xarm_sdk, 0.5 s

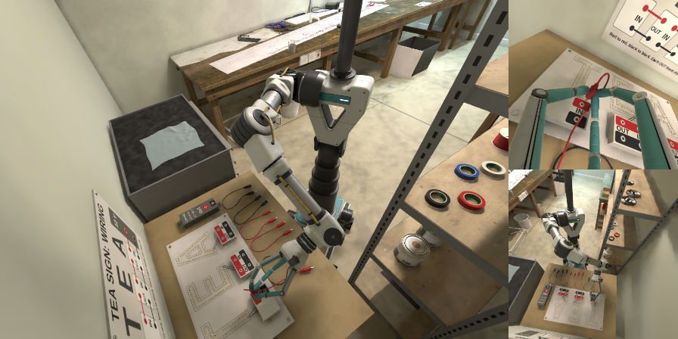R 712 -4 72, 78 -43 -45, -50 -86 -4, 7, tips 0 -14 199, 5 6 197, -4 6 197. Base. Camera 860 178 835, -56 -42 -72, -50 86 -11
arm.set_servo_cartesian([712.1, -4.5, 72.1, -175.2, -63.3, -34.4])
arm.set_gripper_position(32)
arm.move_thumb(0.0, -13.9, 198.6)
arm.move_index(4.6, 6.2, 196.9)
arm.move_middle(-4.3, 6.1, 196.8)
base.move(0.0, 0.0, 0.0)

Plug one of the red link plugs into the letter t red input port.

arm.set_servo_cartesian([711.9, -2.5, 57.8, -173.1, -63.2, -36.3])
arm.set_gripper_position(0)
arm.move_thumb(0.0, 2.3, 192.8)
arm.move_index(-5.4, -5.7, 191.0)
arm.move_middle(6.3, -4.9, 191.2)
base.move(0.0, -0.1, 0.0)
